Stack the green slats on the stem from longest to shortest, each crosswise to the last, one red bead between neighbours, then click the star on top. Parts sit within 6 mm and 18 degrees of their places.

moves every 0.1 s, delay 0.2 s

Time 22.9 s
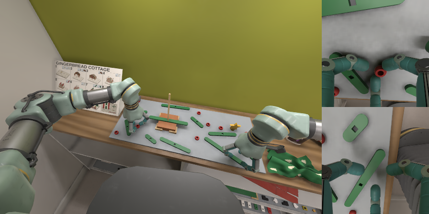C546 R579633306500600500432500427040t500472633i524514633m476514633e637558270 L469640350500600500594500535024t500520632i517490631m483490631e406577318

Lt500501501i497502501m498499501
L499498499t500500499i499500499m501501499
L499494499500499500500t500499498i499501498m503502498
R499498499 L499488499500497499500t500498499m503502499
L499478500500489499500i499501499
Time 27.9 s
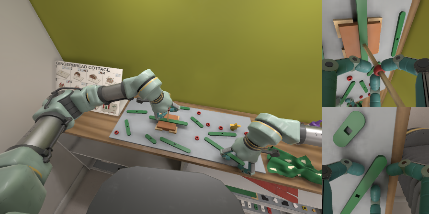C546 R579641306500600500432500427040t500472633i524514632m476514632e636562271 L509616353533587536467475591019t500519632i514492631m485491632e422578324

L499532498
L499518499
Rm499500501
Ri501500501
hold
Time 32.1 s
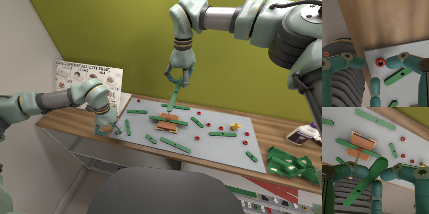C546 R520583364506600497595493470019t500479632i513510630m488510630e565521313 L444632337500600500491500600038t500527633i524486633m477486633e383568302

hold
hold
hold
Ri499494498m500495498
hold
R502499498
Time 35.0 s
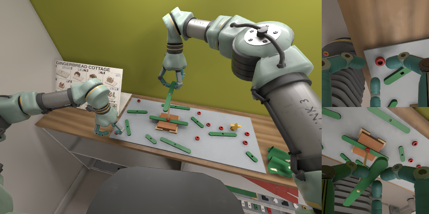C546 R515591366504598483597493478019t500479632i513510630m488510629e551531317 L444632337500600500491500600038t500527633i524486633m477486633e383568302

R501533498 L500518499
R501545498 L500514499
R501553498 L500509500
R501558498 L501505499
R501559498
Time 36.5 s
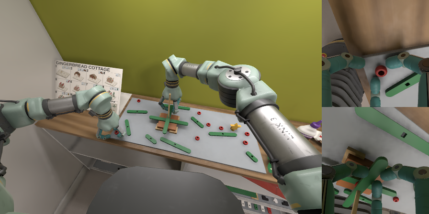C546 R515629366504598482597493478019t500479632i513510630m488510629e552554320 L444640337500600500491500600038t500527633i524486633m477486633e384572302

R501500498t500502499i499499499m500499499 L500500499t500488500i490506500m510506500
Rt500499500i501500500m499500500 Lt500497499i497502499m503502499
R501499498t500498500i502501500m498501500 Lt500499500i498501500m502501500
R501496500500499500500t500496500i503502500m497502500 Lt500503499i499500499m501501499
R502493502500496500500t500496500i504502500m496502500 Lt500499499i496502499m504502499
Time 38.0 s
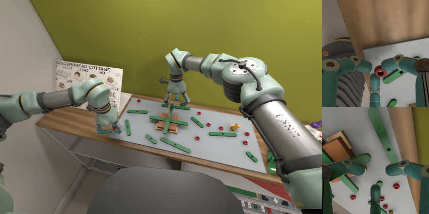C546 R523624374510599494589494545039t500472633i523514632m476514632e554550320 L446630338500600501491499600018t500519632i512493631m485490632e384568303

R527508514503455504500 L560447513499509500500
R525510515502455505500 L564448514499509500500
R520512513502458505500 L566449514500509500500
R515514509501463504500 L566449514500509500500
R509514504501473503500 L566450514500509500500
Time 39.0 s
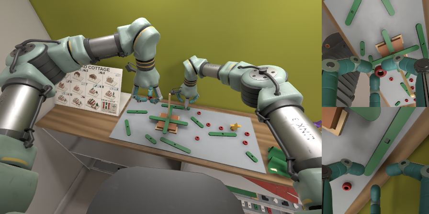C546 R535633382501600504519496598039t500472633i523514632m476514632e567554319 L491591349500600499515501599018t500519632i512493631m485490632e422543326

L540481508
L523496504500503500500
L510504501
L502505500500501499500
L500502499
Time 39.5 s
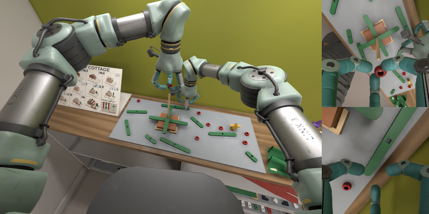C546 R535633382501600504519496598039t500472633i523514632m476514632e567555319 L508582353499600500522500597018t500519632i512493631m485490632e442533328

Lm502504499
hold
hold
hold
hold
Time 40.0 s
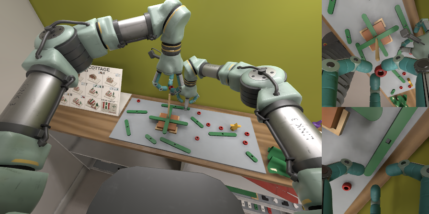C546 R535633382501600504519496598039t500472633i523514632m476514632e567554319 L508583353500600500523500597018t500520633i512493631m485491633e443535328

L499499499
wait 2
L498504498
L497508498
L496512497
R499498499 L496514498
L497513498
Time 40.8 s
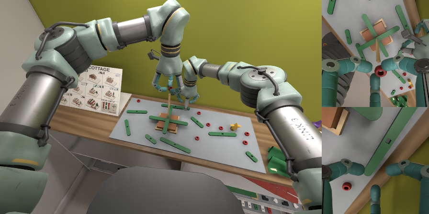C546 R535633382501600504519496598039t500472633i523514632m476514632e567554319 L508584353500600500523500597018t500520633i512493631m485491633e442535329

L499511498
L500509498
L500507498
L500505499
hold
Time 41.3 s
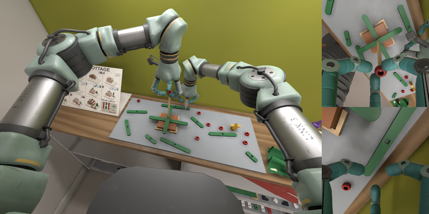C546 R535633382501600504519496598039t500472633i523514632m476514632e566555319 L507589352500600500523500597018t500520633i512493631m485491633e441539329

hold
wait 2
R500506498 L500502499
R500514498 L500508499501500499500
R500519498 L499516499503500492500
R500519498 L499524499505500483500
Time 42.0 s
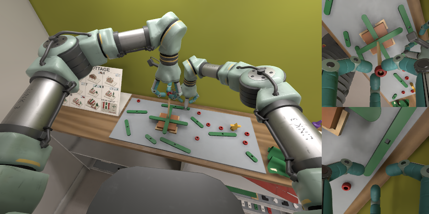C546 R535633382501600504519496598039t500472633i523514632m476514632e566555319 L507591352500600500523500597018t500520633i512493631m485491633e441540329

R500515498 L498531498507500475500
R499510498 L498536498508500471500
R500505498 L498540498509500470500
L498543498509500471500
L499545498507500479500
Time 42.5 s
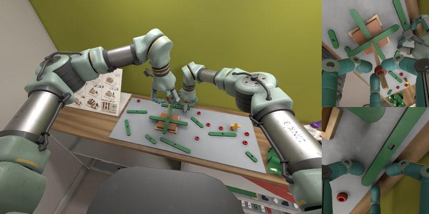C546 R535640382501600504519496598039t500472633i523514632m476514632e565559319 L508600353521598506522489597018t500520633i512493631m485491633e429555329

L499547499
Rt500499500 L500547499
L500547499
L500539499
Rt500499501 L500529499
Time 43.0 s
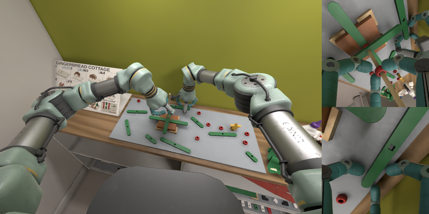C546 R535640382501600504519496598039t500472632i523514632m476514632e565560319 L508617353546588514518476595019t500520633i512493631m485491633e416578322

L500516498
hold
hold
hold
R500500498t500504501i497498500m503498500 L500501499t500498499
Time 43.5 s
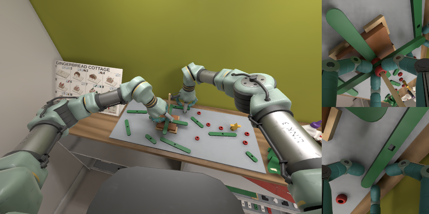C546 R535640382501600504519496598039t500472632i523514632m476514632e565560319 L508628353546588514518476595019t500520633i512493631m485492633e416585319

R499501499t500512501i491495500m510494500 L500502499t500499500m501501499
Rt500502500i498499499m502499499 Lt500501500i501500500m499499500
Rt500503498i495497497m505497497 L500501499t500502500i502499500m498498500
R500501499t500504497i493496495m506496495 L497497498499498500500t500504500i504498500m497498501
Rm507496496 L492490497499496501500t500505500i504497500m496497501
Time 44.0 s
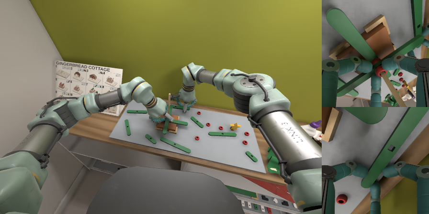C546 R535641382501600504519496598028t500478632i519511632m481511632e564560320 L508629353546588514517475595020t500521633i513493631m483492632e416585320

Rt500505499 L483479494499489503500t500508500i508495501m493494501
Rt500505499i496496498m505497498 L475468492498481505500t500503500i507496501
Rt500506499m504496499 L465462493496471508500i506497501m497497500
Rt500506498 L459461499495464510500
R501495498501500500500t500507498i496496498m504496498 L457473516493459511500t500499500
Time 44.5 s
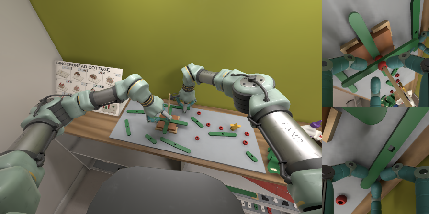C546 R535641382501600503519496598020t500479631i514510629m487510629e564560319 L502623351541589518506478597037t500528633i521488632m477487633e413582319

R502489498501501500500 L458487534492457510500
R502478498502503500500 L462501548490457509500m500501499
R502466498503505500500 L464509555489457508500
R500453492 L466512558488457507500
R498442486 L466514559488457506500
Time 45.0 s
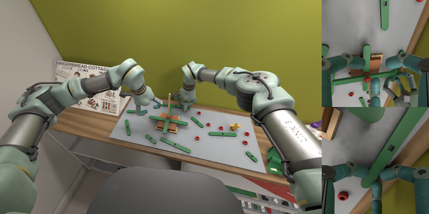C546 R535638382501600505520495598019t500480632i512510630m488510630e566558319 L486616361517596524457486589038t500527633i523487632m477487633e411572321

R497435477 L468514558488458504500
R495432470 L469516556488459502500
R492431464 L472520549488460501500
R488429460 L477525541489460500500
R483429458 L484526526491466499500
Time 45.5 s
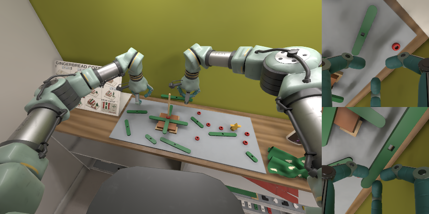C546 R534615376501600507523493597019t500480632i512510630m488510630e574542317 L472623384501599511416495553038t500527633i523487632m477487632e421569325

R479429457 L491523514494474499500
R477434459 L496516504496484499500
R477441463
R482460471
R488481481
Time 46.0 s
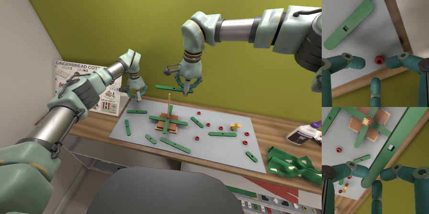C546 R527589360501600507523493597019t500480632i512510630m488510630e579522311 L467632393500600500402500518038t500527633i523487632m477487632e436570328

R494496490
hold
hold
hold
hold
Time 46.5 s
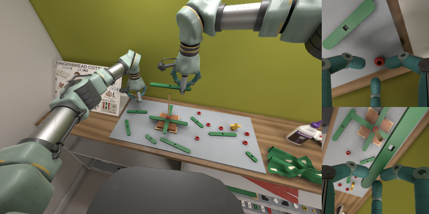C546 R523582355502600506523493597019t500480632i512510630m488510630e578515308 L467632393500600500401500517038t500527633i523487632m477487632e437570328

R501499498
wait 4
R500503495e502507503
R500508491501500500500
R500512490
R500514491501500499500
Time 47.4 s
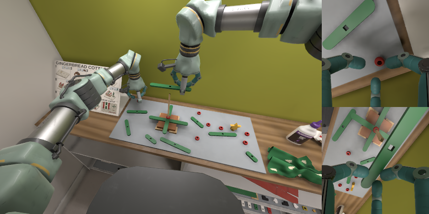C546 R523583354501600506523494597019t500480632i512510630m488510630e578516308 L467632393500600500401500517038t500527633i523487632m477487632e437571328

R500512494
R500511496
R500510498
R500509498
R500507499
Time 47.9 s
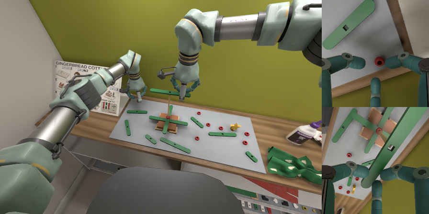C546 R523588352502600507523492597019t500480632i512510630m488510630e580519309 L467632393500600500401500517038t500527633i523487632m477487632e437571328

hold
hold
hold
hold
R500504498 L500505497
R500511498 L500512497
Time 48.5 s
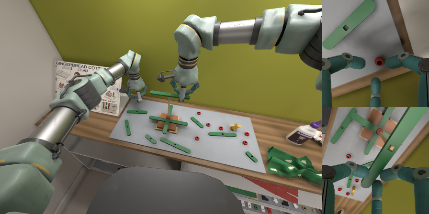C546 R523591352502600507523492597018t500480632i512510630m489510630e580520310 L467632393500600500401500517038t500527633i523487632m477487632e437571328

R500526498 L500518497
R501539499 L501518498
R501553499 L501514498
R500562499 L501509498
R500563498
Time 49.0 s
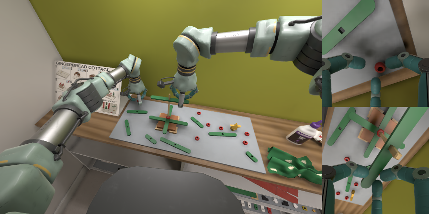C546 R523599352503600507523493597018t500480632i512510630m489510630e580524311 L467638393500600500401500517038t500527633i523487632m477487632e438573328

R500559498 L500501498
R500545498 L500499498
R500532498
R500517499
hold
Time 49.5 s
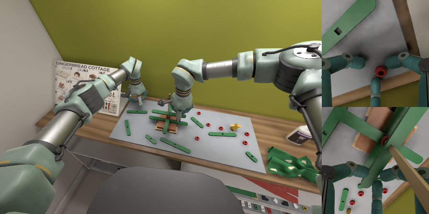C546 R523622352503600507523493597018t500480632i511510630m489510630e580538315 L467640392500600500401500517038t500527633i523487632m477487632e438575328

R500502499
hold
hold
hold
R501499499t500505497i499496498m501497498 L500499498t500496500i497502500m504501500
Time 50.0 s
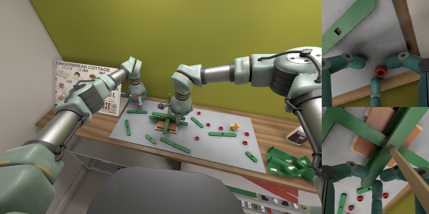C546 R523625352502600507523492597018t500480632i511510630m489510630e579541316 L467640392500600500401500517038t500527633i523487632m477487632e438575328

R501500499t500502499i499499499m500499499 L500500498t500488500i490506500m510505500
Rt500499500i501500500m499500500 Lt500498499i498501499m502501499
R501499499t500497500i502501500m498501500 Lt500499500i498501500m502501500
R504495498t500496500i504502500m497502500 Lt500503500i498501500
R509490496t500496500i504502500m496502500 Lt500499499i496502499m504502499
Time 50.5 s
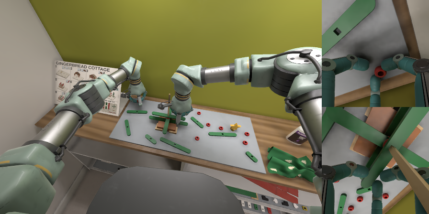C546 R523625352502600507523492597019t500479632i511511630m488510630e579542316 L467640393500600500401500517026t500521632i518490632m482489632e439575328

R518481492500501500500t500494500i510504502m490504502 Lt500498500i498501500m502501500
R525474487500502500500i509503502m490503502 Lt500495500i497502500m504502500
R528470473499505501500i508502502m492502502 Lm503502501
R527470459497508501500m495501501 Lt500500499i499501499m501501499
R524471447496511502500i503500501 L500494498i499500499m502502498
